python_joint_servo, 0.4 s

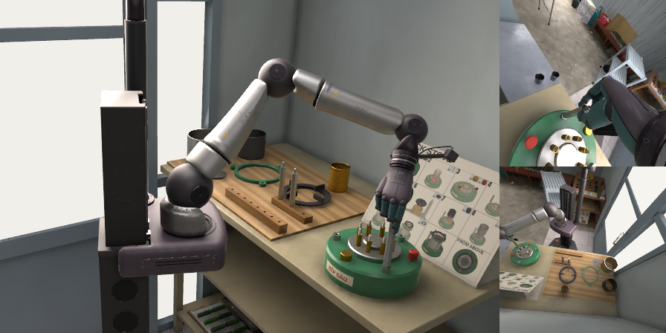R joints -21 44 -51 75 -3 83 105, 530 -187 196, 2 -1 -100, -62 -79 -1, 2, tips 9 34 123, 16 57 125, 7 44 63, -10 43 56, -22 42 51. Torso joints 616. Base. Camera -97 -1204 776, 23 90 -37, 97 -22 6
arm.servo_j([-0.358, 0.765, -0.895, 1.312, -0.050, 1.445, 1.832])
arm.gripper.move(0.002)
arm.move_thumb(0.009, 0.034, 0.123)
arm.move_index(0.016, 0.057, 0.125)
arm.move_middle(0.007, 0.044, 0.063)
arm.move_ring(-0.010, 0.043, 0.056)
arm.move_little(-0.022, 0.042, 0.051)
torso.move(0.616)
base.move(0.000, 0.000, 0.000)

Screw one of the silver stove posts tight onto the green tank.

arm.servo_j([-0.288, 0.850, -0.908, 1.173, 0.057, 1.666, 1.997])
arm.gripper.move(0.000)
arm.move_thumb(0.011, 0.054, 0.116)
arm.move_index(0.020, 0.035, 0.116)
arm.move_middle(0.007, 0.045, 0.063)
arm.move_ring(-0.011, 0.042, 0.056)
